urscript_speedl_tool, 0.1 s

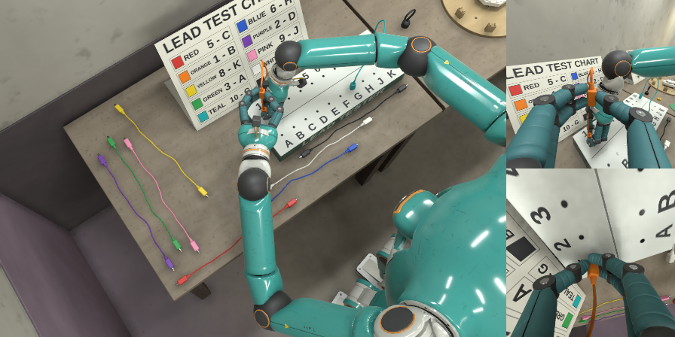R 31 1280 607, -22 96 -15, 29 -8 -95, 0, tips 0 -9 144, 12 4 143, -12 12 146. L 14 1071 542, 8 14 99, 100 0 -8, 8, tips 0 14 144, 12 -12 146, -12 -11 147. Base. Camera 1351, 0 95 32, 100 0 0

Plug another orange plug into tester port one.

speedl(in_tool([0.000, 0.000, 0.000, 0.00, 0.00, 0.00]), a=5) # right
rq_move(255) # right
set_thumb([0.000, 0.000, 0.000]) # right
set_index([0.000, 0.009, 0.011]) # right
set_middle([0.000, -0.010, -0.005]) # right
speedl(in_tool([0.000, 0.000, 0.000, 0.00, 0.00, 0.00]), a=5) # left
rq_move(255) # left
set_thumb([0.000, 0.000, 0.000]) # left
set_index([0.000, 0.000, 0.000]) # left
set_middle([0.000, 0.000, 0.000]) # left
set_base([0.000, 0.000, 0.00])
